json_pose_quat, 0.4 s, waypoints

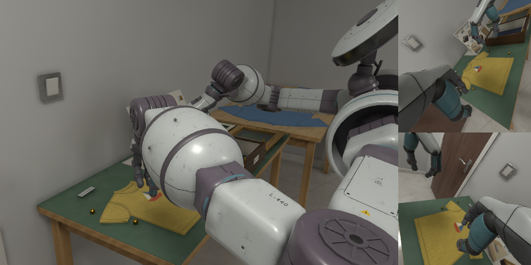R 629 95 226, 0 0 -100, 80 60 0, 41, tips 22 27 153, 30 88 155, 6 88 154. L 586 392 218, 0 0 -100, -81 58 0, 34, tips 22 -31 153, 30 -84 154, 6 -87 154. Base. Camera 125 997 637, 44 -83 -34, -88 -48 3
{"right": {"position": [0.629, 0.095, 0.226], "rotation": [0.001, 0.447, 0.895, 0.000], "gripper": 0.041, "thumb": [0.022, 0.027, 0.153], "index": [0.030, 0.088, 0.155], "middle": [0.006, 0.088, 0.154]}, "left": {"position": [0.586, 0.392, 0.218], "rotation": [0.001, 0.456, -0.890, -0.002], "gripper": 0.034, "thumb": [0.022, -0.031, 0.153], "index": [0.030, -0.084, 0.154], "middle": [0.006, -0.087, 0.154]}, "base": [0.000, 0.000, 0.000]}

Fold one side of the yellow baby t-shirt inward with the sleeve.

{"right": {"position": [0.604, 0.082, 0.170], "rotation": [0.001, 0.264, 0.965, 0.002], "gripper": 0.040, "thumb": [0.022, 0.028, 0.153]}, "left": {"position": [0.699, 0.287, 0.202], "rotation": [-0.003, 0.280, -0.960, 0.002], "gripper": 0.040, "thumb": [0.022, -0.028, 0.153], "index": [0.030, -0.088, 0.154], "middle": [0.006, -0.088, 0.154]}}
